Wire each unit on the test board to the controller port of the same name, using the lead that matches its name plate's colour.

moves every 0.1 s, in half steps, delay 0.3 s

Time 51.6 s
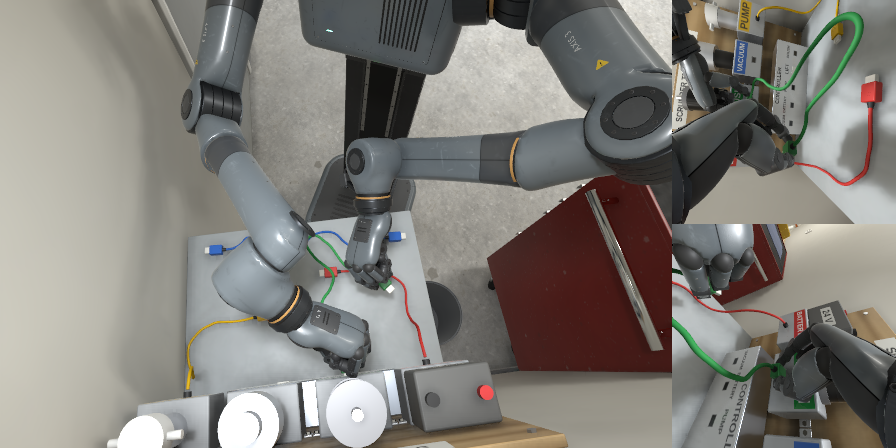C569 R504652250510584447598483492005t516532623i525561624m506545564r486543557e444636355 L520670288547576456555514582006t514469624i525438626m506455563r486457557e579581303

R502508474
hold
hold
R500506483
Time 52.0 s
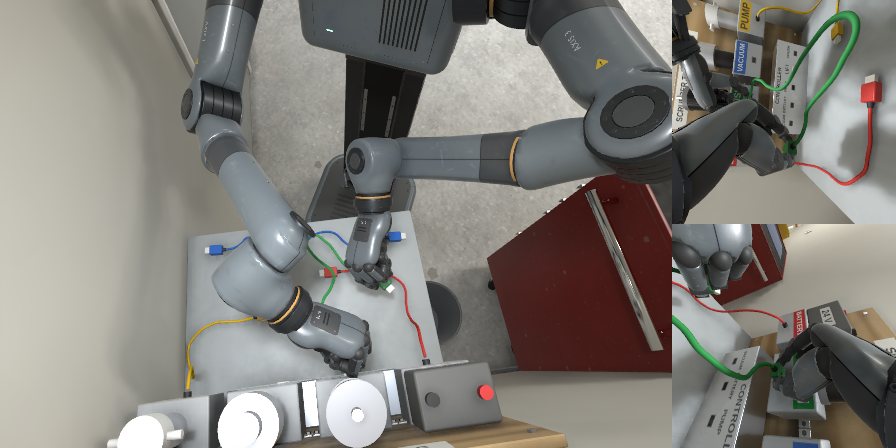C569 R504652250510584447598483492005t516531623i525560624m506545564r486543557e445636355 L520670288547576456555514582006t514469624i525438626m506455563r486457557e579581303

R500504490
R501502496
R500500500t505529488i498473486
Rt502510497i499490496
Rt501499500i500501500
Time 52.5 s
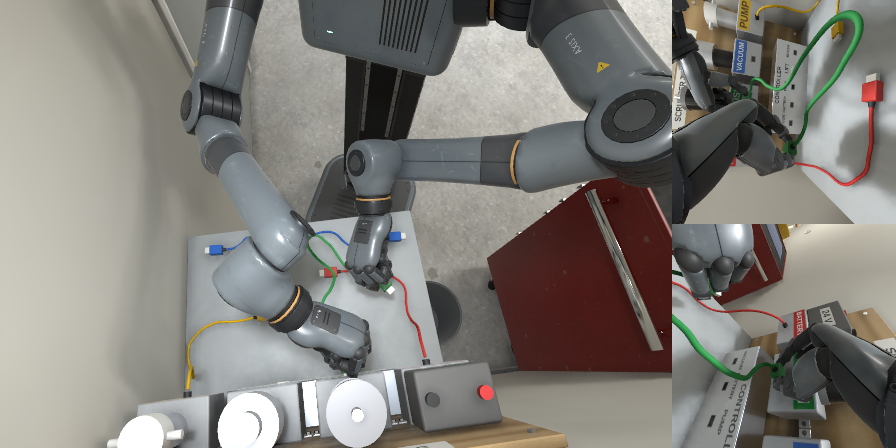C569 R504652251510584447598483491005t515532623i525560624m506545564r486543557e444637356 L521670287547577456555513583006t514469624i525438626m506455563r486457557e579581303

R501498498t501499500i500501500 L500500500
Rt501499500i500502500
Rt500499500i500502500
Rt501495500i501505500m500500502r500499501
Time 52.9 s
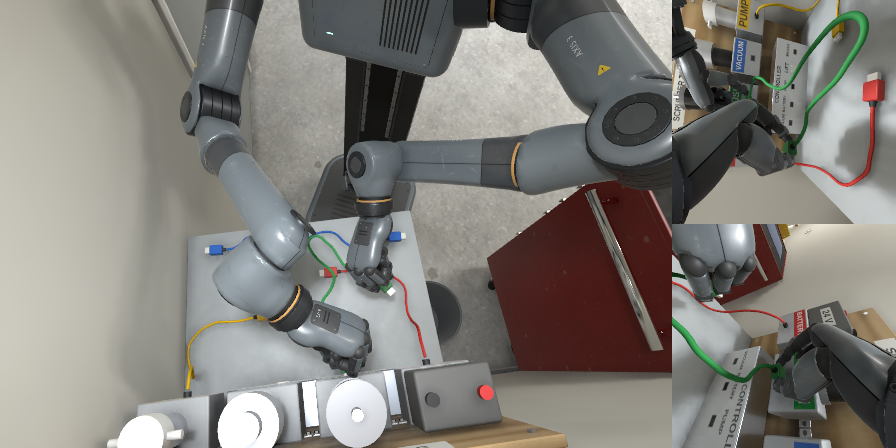C569 R504652251510584446598483491008t515529623i525562624m506545564r486543557e443637356 L521671287547577456555513583006t514469624i525438626m506455563r486457557e579581303

Rt501495500i500505500m500499505r500499502
Rt501497500i500503500m500498507r500498505
Rm500499507r500499506
Rm500500506r500499504
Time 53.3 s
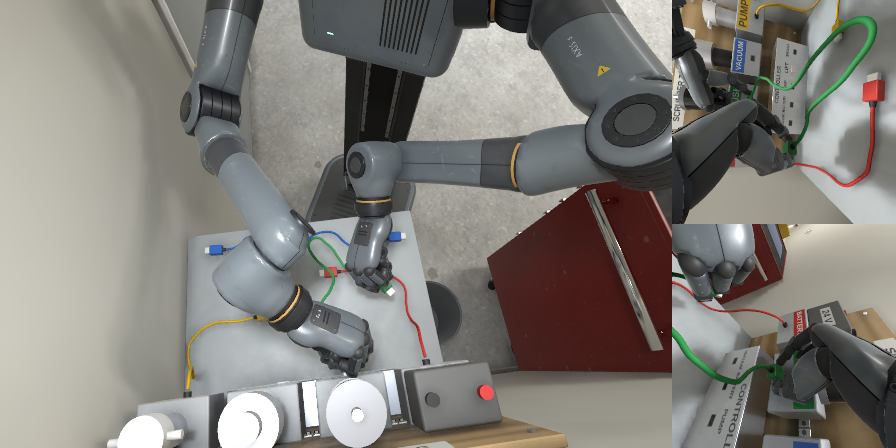C569 R504652251510584446598483491014t516525623i525567624m506544566r487542558e443637356 L521671287547577456555513583006t514469624i525438626m506455563r486457557e579581303

Rr500500503
Rr500500504
Rr500500504
Rr500500505
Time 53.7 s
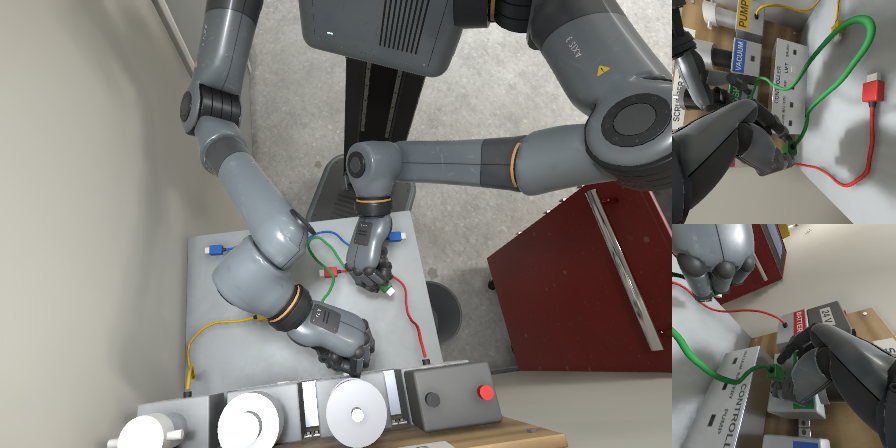C569 R504652251510584446598483491015t516524623i525568624m506543574r487541563e443637356 L521671287547577456555513583006t514469624i525438626m506455563r486457557e579581303

Rr500499504
hold
R502502501
R500504510
R496506519t501502500r500500498
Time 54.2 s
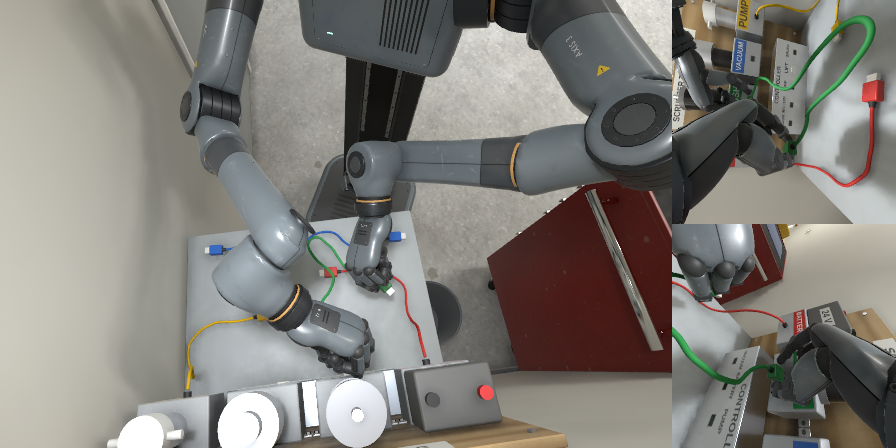C569 R503652251510584446598483491015t516524623i525568624m506544574r487540570e443637356 L520671287547577456555513583006t514469624i525438626m506455563r486457557e579581303

R492506524t501504500i500497500r500500497
R491506526t500504500
Rt500504500
R499500504i500497500
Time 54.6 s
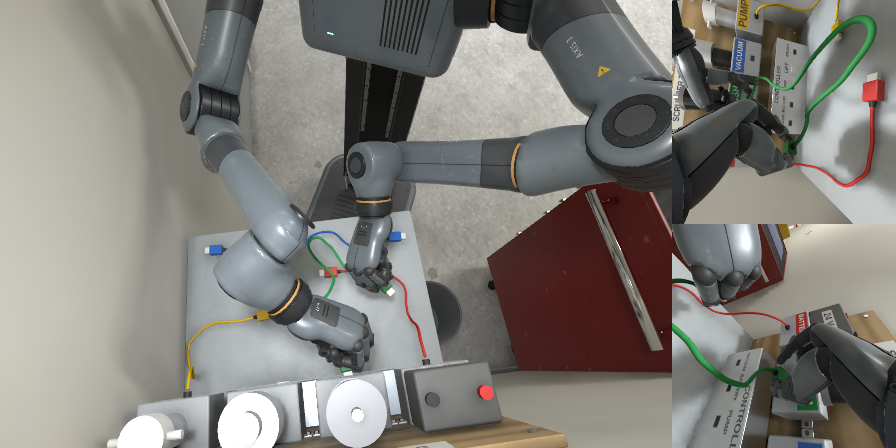C569 R503653254510584446598483491013t517526623i525567624m506544574r487540568e441640359 L521671287547577456555513583006t514469624i525438626m506455563r486457557e579581303

Rt500499500i500500501
Rt500504499i499496499m500500499r500501498
Rt500503500i500497500m500500501r500501500
Ri500496500m500500501
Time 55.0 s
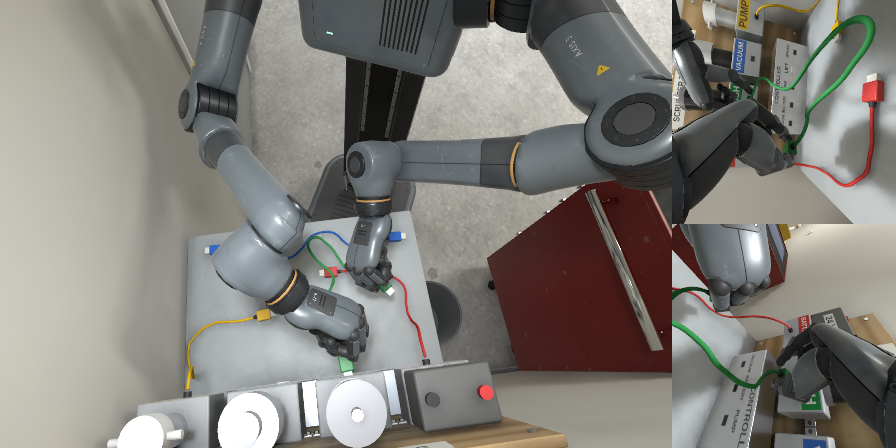C569 R502653256510584446598483491008t517529623i525564625m506544574r487540567e440641360 L521671287547577456555513583006t514469624i525438626m506455563r486457557e579581303

Rt500502501r500500501
Rt500503500i500496500
Rt500504500
Rt500503499i500497499m500500499
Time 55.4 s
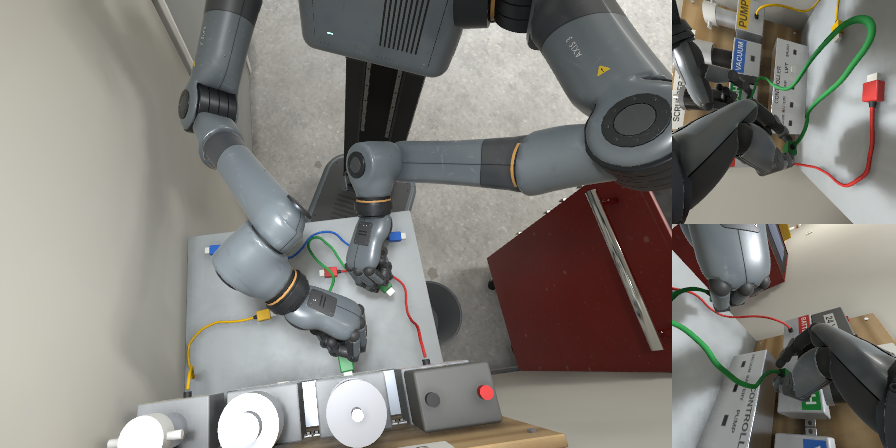C569 R502653256510584446598483491004t517532623i525560625m506544575r487541567e440641360 L521671287547577456555513583006t514469624i525438626m506455563r486457557e579581303

Rt500508498i499492497m500500497r500500497
Rt500499500i500501500m500501500r500499500
Rt501504499i500496499m500500499r500500499
Rt501510497i499491497m500500497r500500497
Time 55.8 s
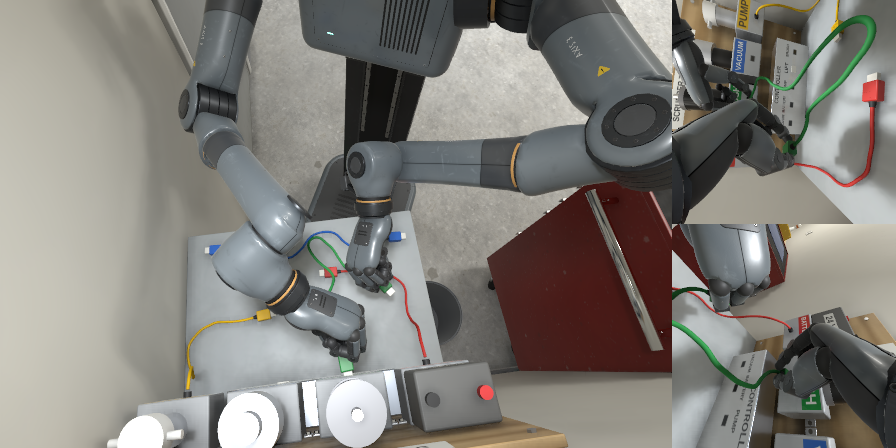C569 R502653256509584446598483491000t517536623i524556624m506544574r487540566e440641360 L521671287547577456555513583006t514469624i525438626m506455563r486457557e579581303

Rt501513496i499487495r500500497
R500500500t501513496m500500497r500500497
R501500496i499488495m500500497r500500497
R501500491m500500497
R504500491m500500497r500500497
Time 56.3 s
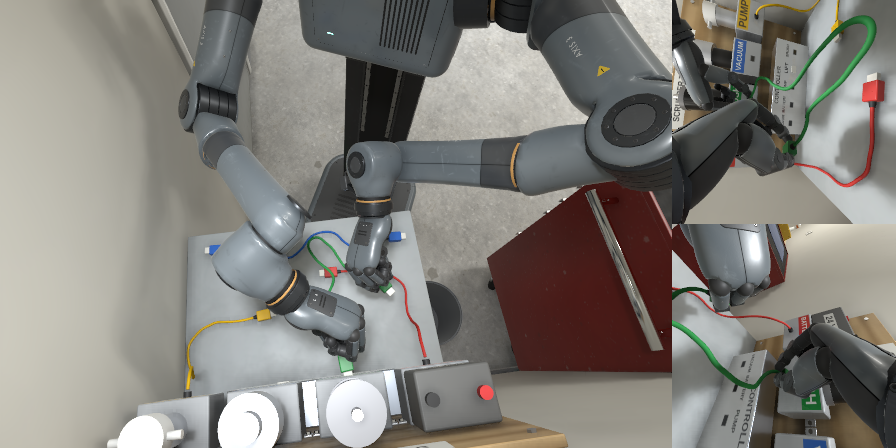C569 R502653256510584446598483491000t517537623i524554624m506544571r487540563e440641360 L521671287547577456555513583006t514469624i525438626m506455563r486457557e579581303

R507498487m500500497
R507500483m500500497r500501497
R505500479m500500497
R503500475t501513495m500501498
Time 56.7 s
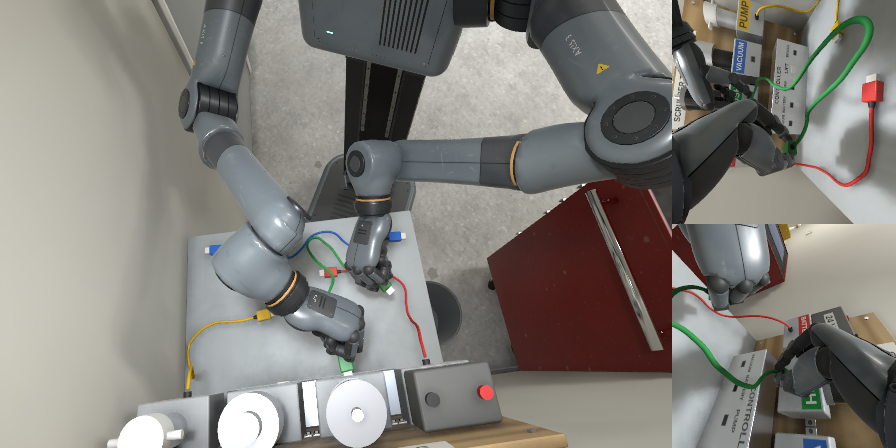C569 R502653256509584447598483491000t517537623i524554624m506544567r487540560e441640359 L520670288547577456555513582006t514469624i525438626m506455563r486457557e579581303

R505500472r500501499 L505502494
R507500470i499488495
R504504474
hold
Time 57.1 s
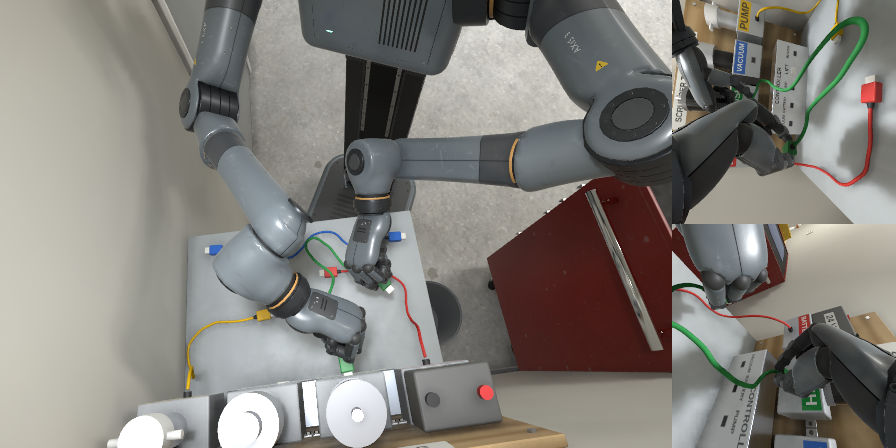C569 R503653255510584447598484491000t517537623i524554624m506545564r487541557e442639358 L520670288547576456555513582006t514469624i525438626m506455563r486457557e579581303

hold
L500506490
R498506476 L499506492
hold
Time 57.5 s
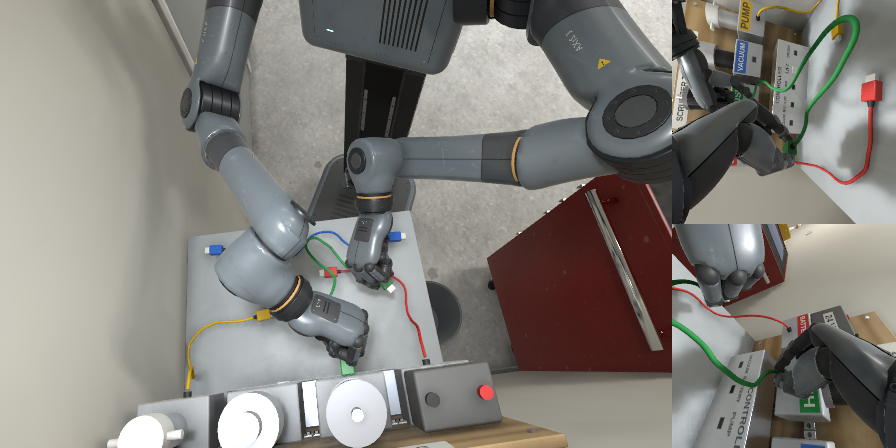C569 R504653254510584447598483491000t517536623i524553623m506545564r487542557e443638357 L521670288547576456555514582006t514469624i525438626m506455563r486457557e580581303

R500504480t501516495i499487494r500501500
R499502487i499486494
R500502493 L500504490
R501502498
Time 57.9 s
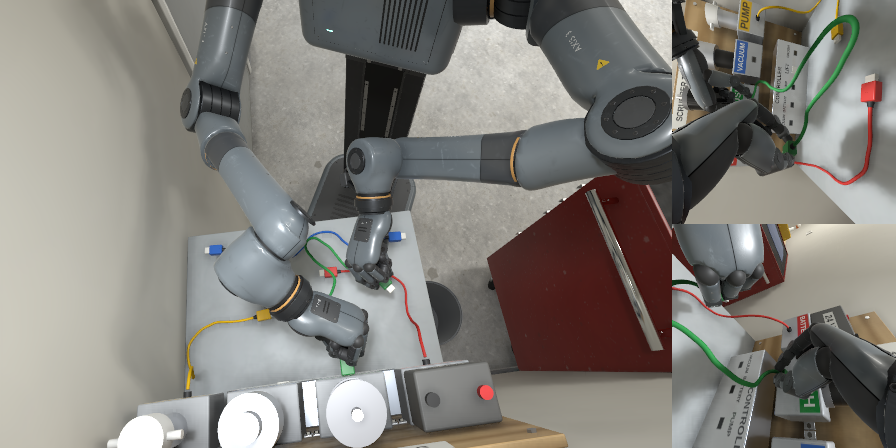C569 R504653254510584447598483491000t517536623i524553623m506545564r486542557e442639358 L521670288547576456555514583006t514469624i525438626m506455563r486457557e579581303

R502502501
Rt502517494
R502500501
R501500506
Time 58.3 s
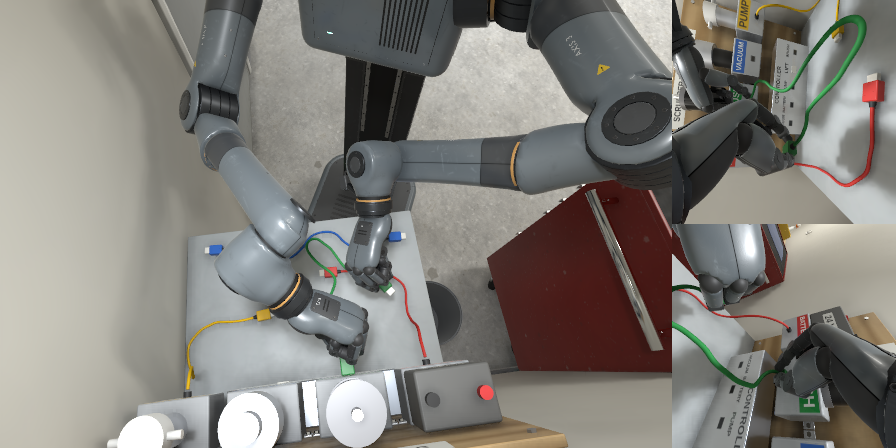C569 R503653255509584446598483491000t517537623i524554624m506545564r486543557e441640359 L521671287547577456555513583006t514469624i525438626m506455563r486457557e579581303

R501500506i499485493
hold
hold
R502500501 Lt503489497
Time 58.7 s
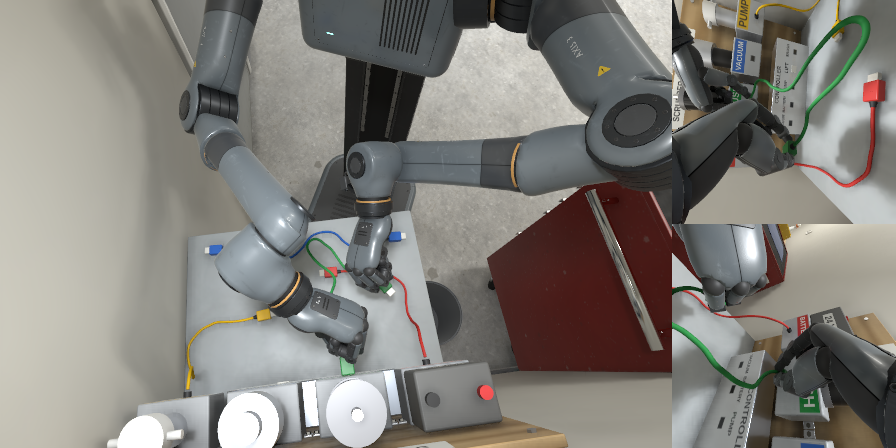C569 R503653255509584446598483491000t517537623i524554624m506545564r486543557e441640359 L521671287547577457555513583006t514469624i525438626m506455563r486457557e579581303

hold
R502500501t501511496i499490496m500499502r500499502
Rt500501499i500501499m500500506r500499505
Rt500494501i501508501m500499510r500498508
Rt500493501i501509501m500500509r500498507
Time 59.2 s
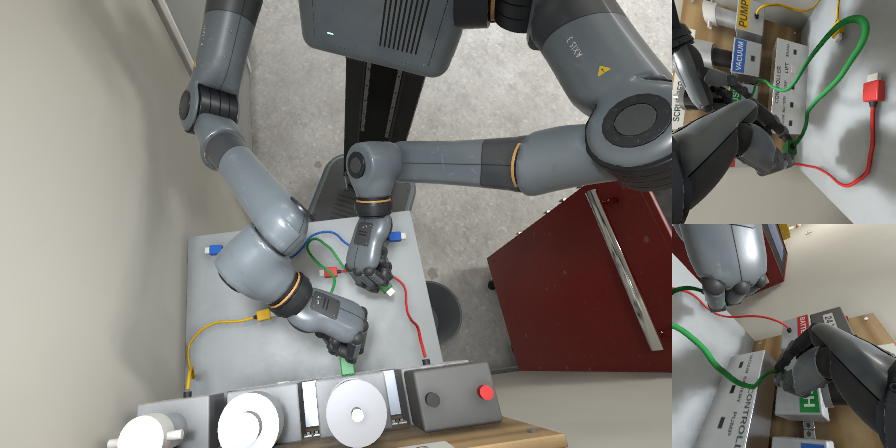C569 R503653255509584446598483491000t517537623i524554624m506545564r486543557e441640359 L521671287547577456555513583006t514469624i525438626m506455563r486457557e579581303

Rt500493501r500499505
Rt500497500m500500502
hold
hold
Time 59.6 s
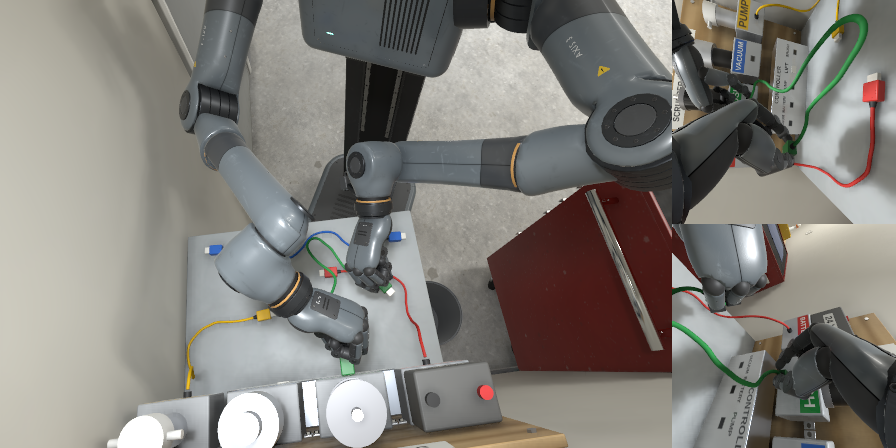C569 R503653255509584446598483491005t517532624i525562625m506544574r487540565e441640359 L521671287547577456555513583006t514469624i525438626m506455563r486457557e579581303

hold
R498492506501504496500 L487500501500504500500t503488496i499511496m500500501
R495482514501508491500 L472500497500510500500t504484495i499515494e481494499
R489472522504514488500 L455502497498516499500t504483495i499516494
R485466528503520485500e495526528 L441502497497518500500
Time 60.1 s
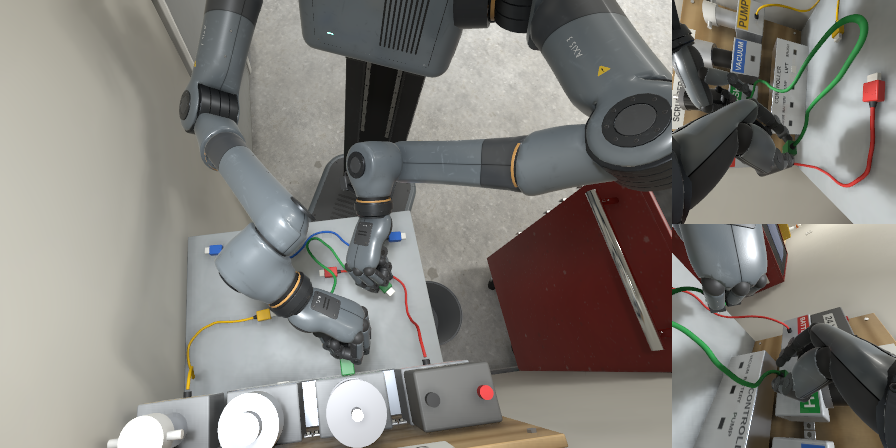C569 R504653255510584446598483491007t517530624i525563625m506544575r487540567e441640360 L520671287547577456555513582006t514469624i525438626m506455563r486457557e579581303

R478458531504522481500e495530534 L429504493499520502500
R472452532505524479500 L419504486499524502500
R467450528505526479500 L417502482499524502500t505482495i499517494m500500499
R462452525505526479500 L418502477499522502500t505479494i498521492e460500501
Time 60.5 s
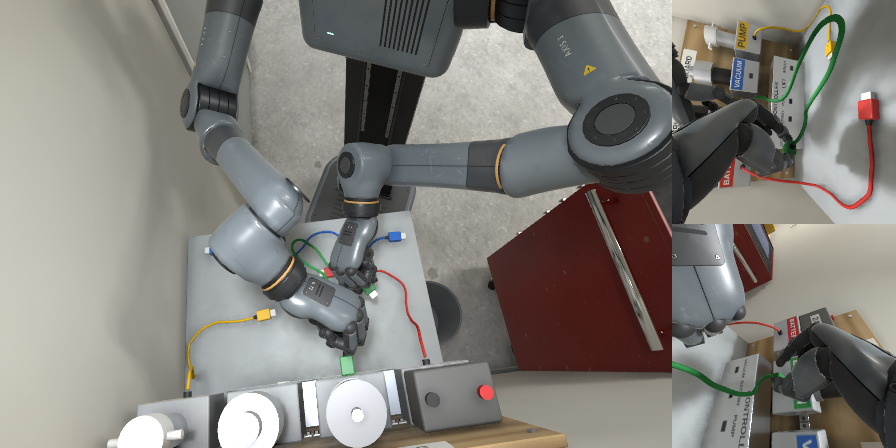C569 R501646261512584447594473479007t517530624i525563625m506544575r487540567e439646366 L509671286542576450565514575005t513468623i525439625m506455564r486457556e571581303

R458450524505524479500 L419502471500522500500t506477492i498524490e458500504
R454448523505524479500 L420502467500520500500t506474490i498527488e466504503
R452448519505526479500 L423500464499520502500t507471488i498530485e468508504
R450448518505526479500 L426498459500520503500t507468486i497532483e466506505
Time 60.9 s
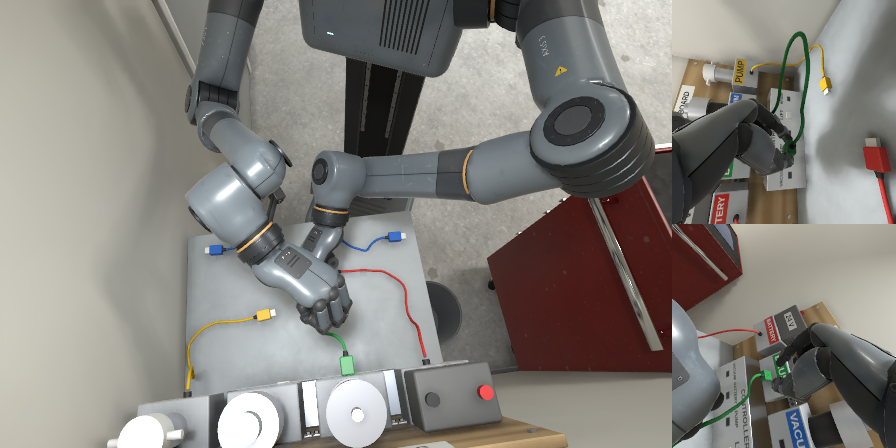C569 R494635267515584448582460460007t517530624i525563625m506544575r487540567e438650372 L491672281532576443577515563005t513468624i525439626m506455563r486457556e562582303

R450450518505526479500 L427498455502520501500
R450448518505526479500 L430498450502520501500
R449448520505526479500 L435500446502520501500
R452450519505524479500 L443500446502522501500e476512505
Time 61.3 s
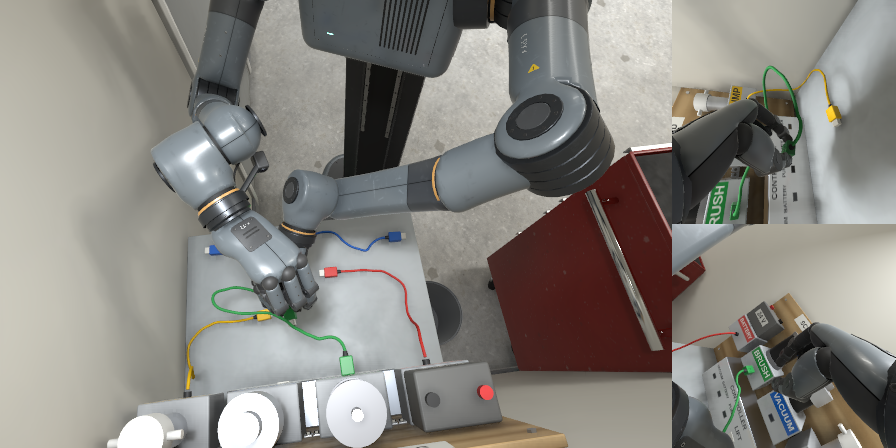C569 R483623271519583447565449444007t517530624i525563625m506544575r487540567e437652376 L473672272524576439585514551002t510466623i525439625m506455563r486457556e554584304

R457454518504522481500 L455502450500520500500e482512504
R464460516505520484500 L470502456500518500500
R473468513502516487500 L485504469502514501500t512473490i498529486
R485478511501512491500 L494502481502510501500t511480494i498522491
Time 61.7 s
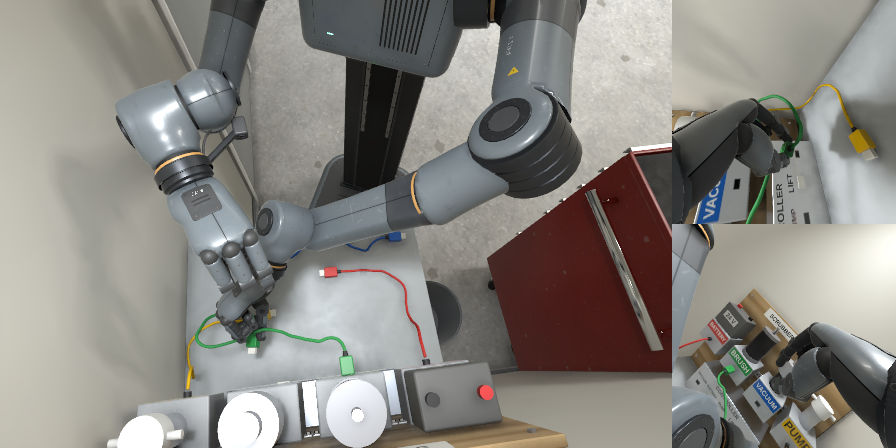C569 R472612276523582447545443431007t517530624i525563625m506544575r487540567e437653377 L459672260515576437592513537001t508465622i525440625m506455563r486457556e549587305

R491490506 L500502490500506500500t510486497i498516494r500499500
hold
R498500499500500500500 L500500500
hold
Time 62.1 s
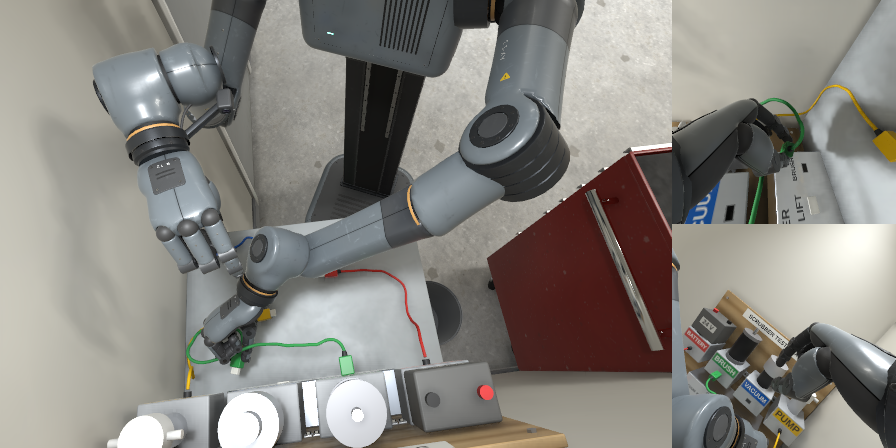C569 R467606278524581446531441426007t517530624i525563625m506544575r487540567e438653377 L456673254509577436595513529003t508466623i525440625m506455563r486458556e549589305

hold
hold
L501508498499496504500
L505518496500492510500
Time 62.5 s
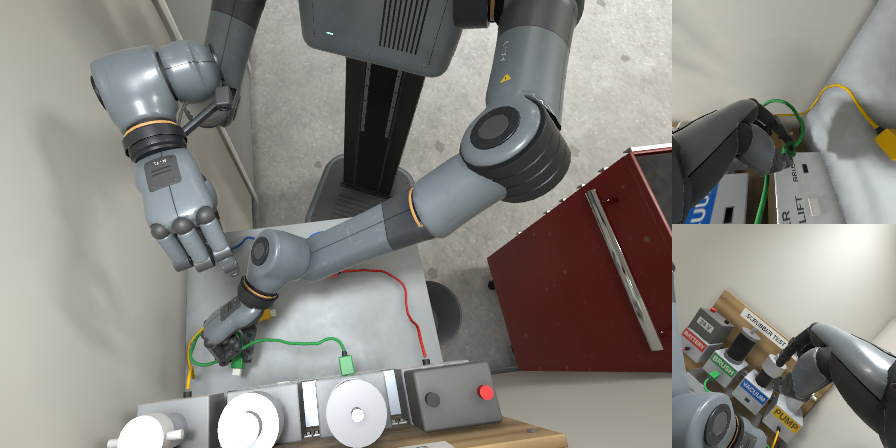C569 R467606278524581446531441426007t517530624i525563625m506544575r487540567e438653376 L456673254509577436595513528005t511469624i525440625m506455563r486457556e550589305

R500500500 L511532495501488513500
L516540492501486516500
L514540491500486517500
L513532489500486517500e506542502
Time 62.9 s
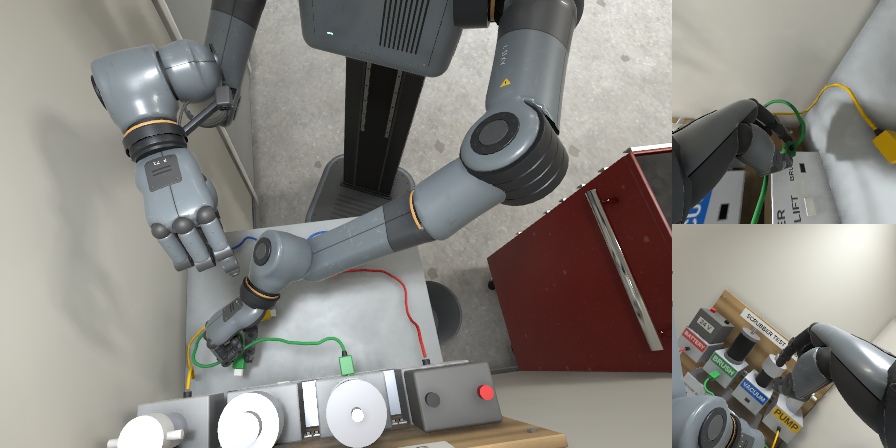C569 R467606278524581446531441426007t517530624i525563625m506544575r487540567e438653376 L457675254507577437593518532005t511468624i525440625m506455563r486457556e551595304

L509522491499488514500
L504510491500492510500
L502504494501494506500
L501500496
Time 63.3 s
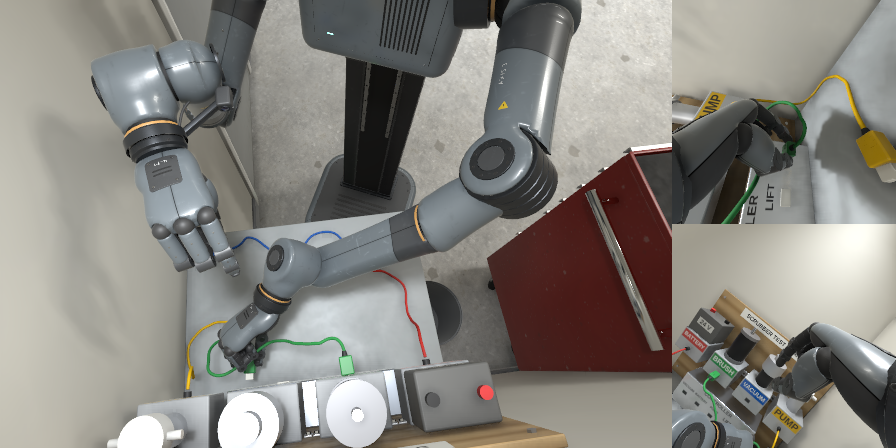C569 R467606278524581446531441426007t517530624i525563625m506544575r487540567e438653376 L460683252504578438586529542005t511468624i525440625m506455563r486457556e553604305

hold
L500500500499500502500
hold
hold
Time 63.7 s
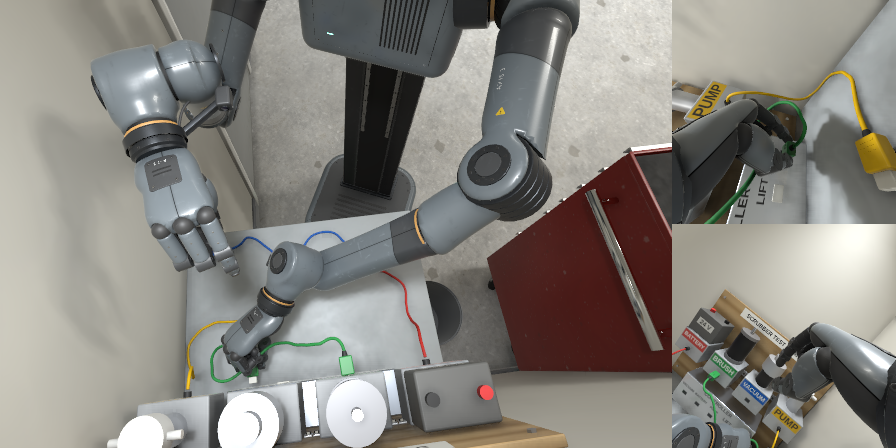C569 R467606278524581446531441426007t517530624i525563625m506544575r487540567e438653376 L460684250504578438583532545005t511468624i525440625m506455563r486457556e553605305

hold
L501500496501502496500
L500502493497504493500
L500502493
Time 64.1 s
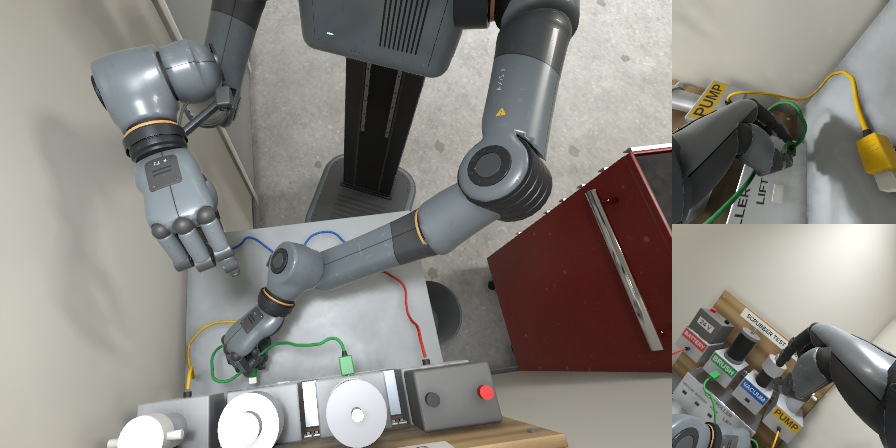C569 R467606278524581446531441426007t517530624i525563625m506544575r487540567e438653376 L460684250503578438583533545005t511468624i525440625m506455563r486457556e554606305

L501502496
L501500491
L504498488
L506498482t507481494i499518493
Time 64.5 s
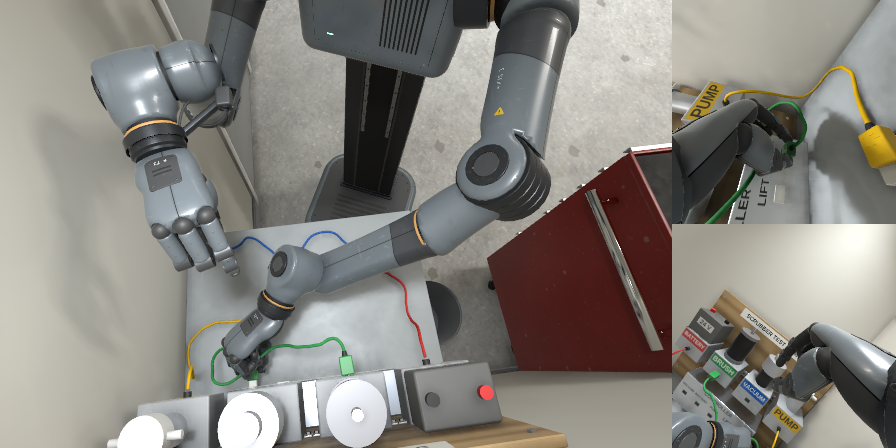C569 R467606278524581446531441426007t517530624i525563625m506544575r487540567e438653376 L460685249504577437585531543005t511469624i525440625m506455563r486457556e553606305

L506500477t507478493i498521492
L507502480t507474491i498524490
Lt507471490i498526488
Lt507469488i497529486
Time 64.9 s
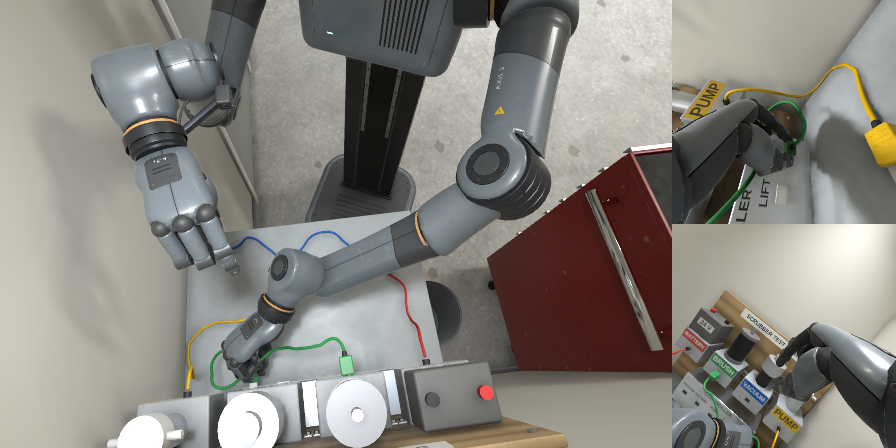C569 R467606279524581446531441426007t517530624i525563625m506544575r487540567e438653376 L460684247504577437585531543005t513469624i525440625m506455563r486457556e553606305

L509500484t508466485i497531483
hold
Lt509466486
hold
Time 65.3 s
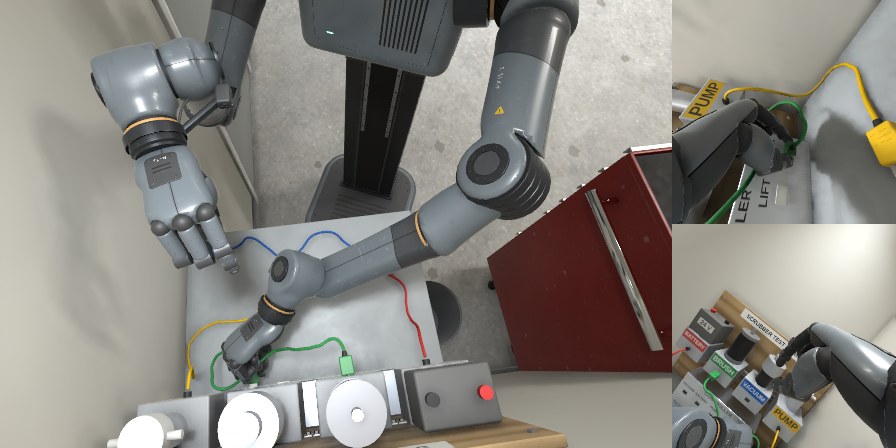C569 R467606279524581446531441426007t517530624i525563625m506544575r487540567e438653376 L460684247504578437585531543004t511468624i525441625m506455563r486457556e554606305

Lt511462483i497534481
L507502480t512459480i497537478
L508502476t512458479i497537477
L509500470
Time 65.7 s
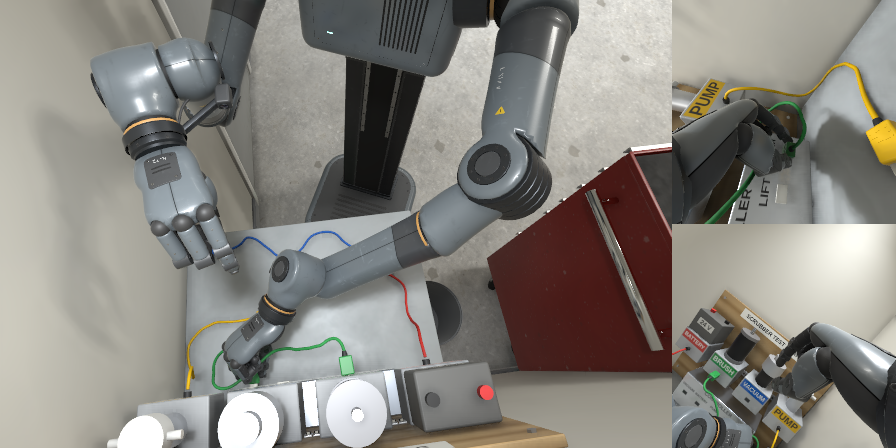C569 R467606279524581446531441426007t517530624i525563625m506544575r487540567e438653376 L460684247504578437585531543004t510468623i524442625m506455563r486457556e554606305

L513500465t513457479i497537476
L514500461
L515500459
hold
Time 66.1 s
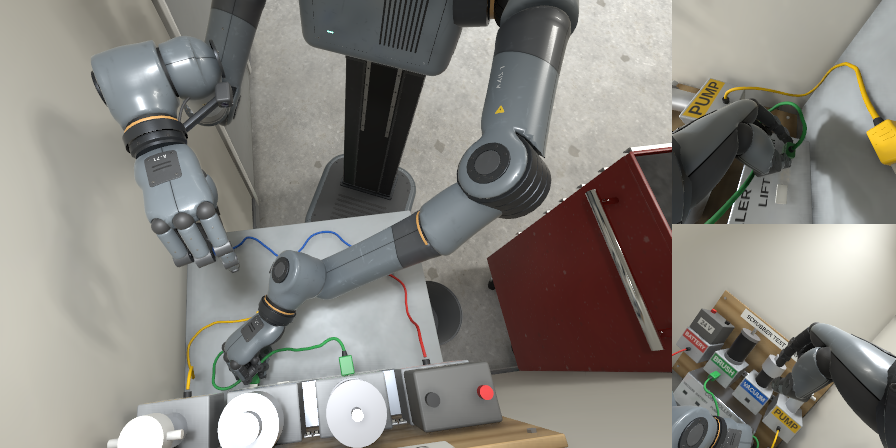C569 R467606279524580446531441426007t517530624i525563625m506544575r487540567e438653376 L460684247503578437585531542003t509469623i524443624m506455563r486457556e554606305

R503504490 L516502460
hold
hold
L513502472e496492499
L508502481497496498500e494490501
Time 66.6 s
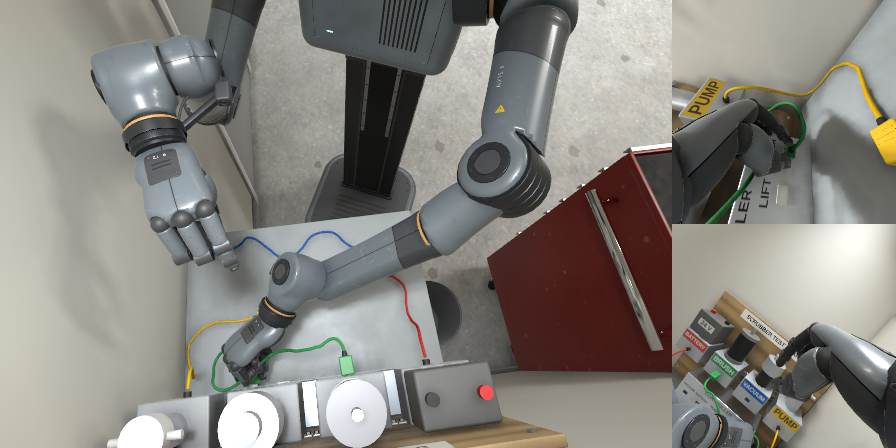C569 R467605280524580446531441426007t517530624i525563625m506544575r487540567e438653377 L460684247503578438585531542003t508469623i524444624m506455563r486457556e554607305

L504500491
L502500497t514457479i497535478
L501500498t513467487i498526486m500500503r500501503
R500500500 Lt511489497i500505497m500502507r500501505
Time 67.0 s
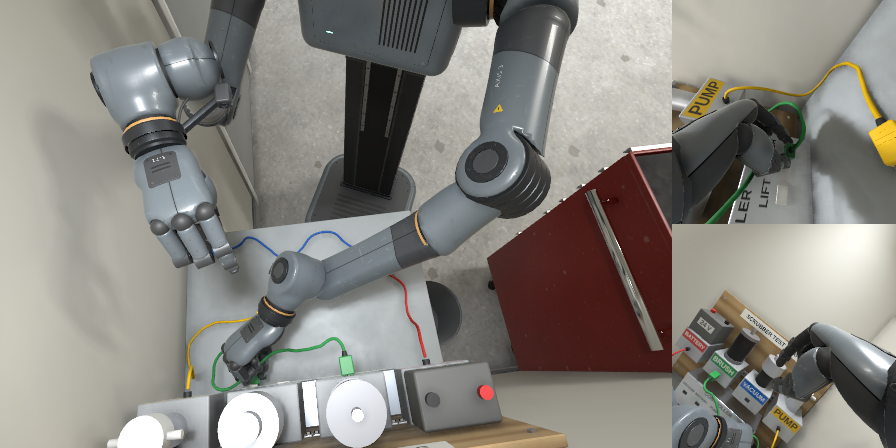C569 R467606279524581446531441426007t517530624i525563625m506544575r487540567e438652376 L460684247504578437585531543003t507469623i524444624m506455563r486457556e553605305

R499500502 L502498497t509505500i501490500m500501507r500503507
Lt509507500i501489500m500500506r500501506
R500500500 L498500499t507508500i501491500m500499506r500501507
Lt503505500r500500507
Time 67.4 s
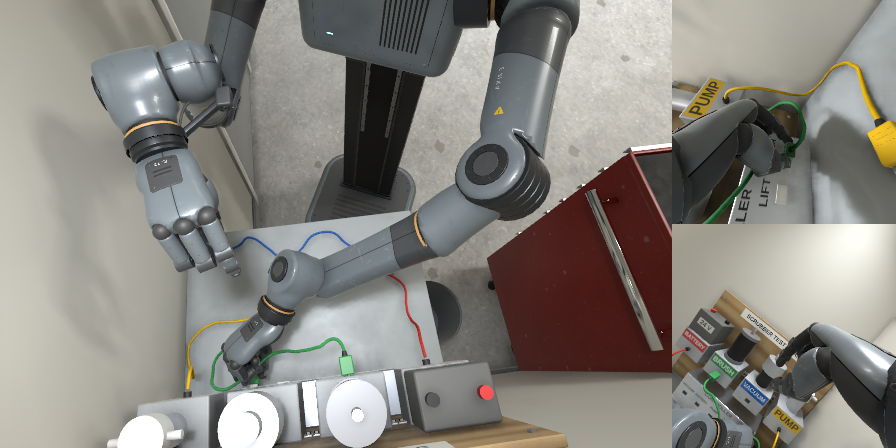C569 R467606278524581446532441426007t517530624i525563625m506544575r487540567e438653376 L460684247505577437585531543006t512470623i525439624m506457569r487459561e553605305

Lt500501500i500499501r500500506
Lm500500501r500500504
L500502500i500502500
Lr500500501
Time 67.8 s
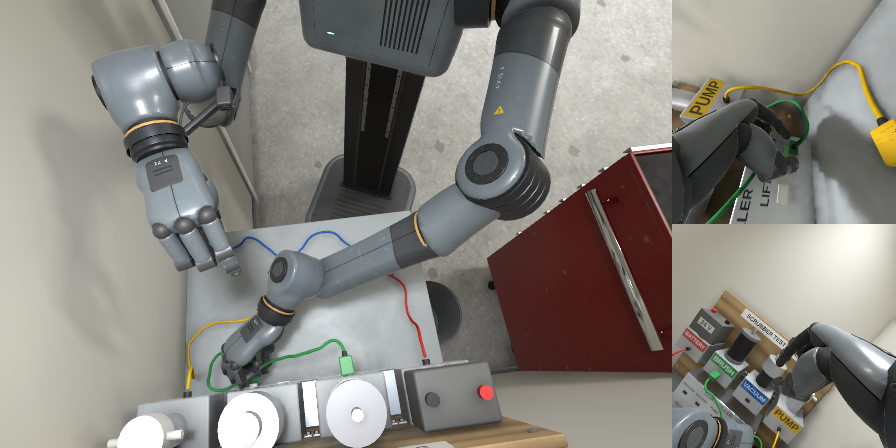C569 R467606278524581446532441426007t517530624i525563625m506544575r487540567e438653377 L460684247505577437585530544017t518477623i526430625m506456575r487460568e553605305

L501502498
R501500498 L501500498r500499500
L501500498r500499499
hold
L499502502r500500499
L499502509
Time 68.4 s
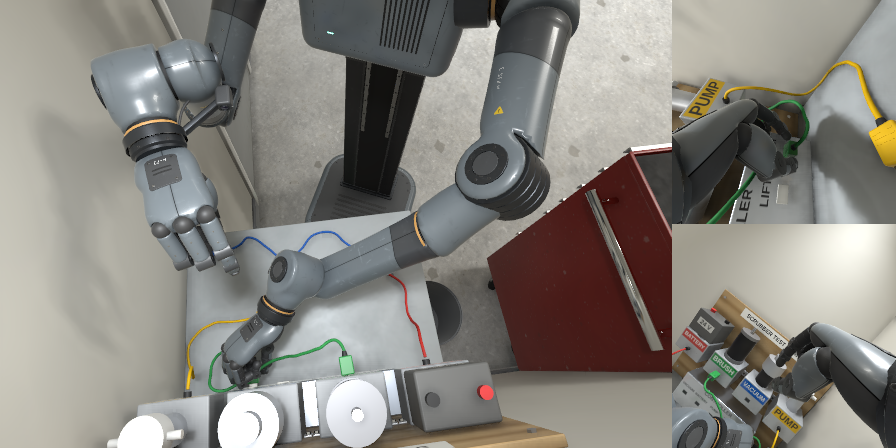C569 R467606278524581446531441426007t517530624i525563625m506544575r487540567e438653377 L460684247505577437585530543016t517476623i525432625m506456575r487459568e553605305

L497504518t500498500i500502500r500500499
L499504522t500496500i500504500
L499504522
L499502514t500496500i500504500
Lt500497500
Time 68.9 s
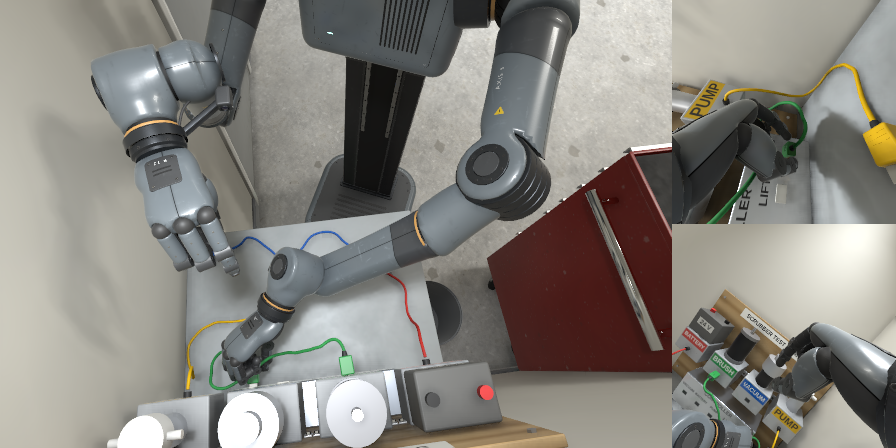C569 R467606278524581446531441426007t517530624i525563625m506544575r487540567e438653377 L460685249505577437585530543014t517475623i525433625m506456575r487460567e553605305

Li500503499m500500499
Lt499500500i500501500m500501500
Lt500496500i500503500m500501500
Lt500496500i500502501
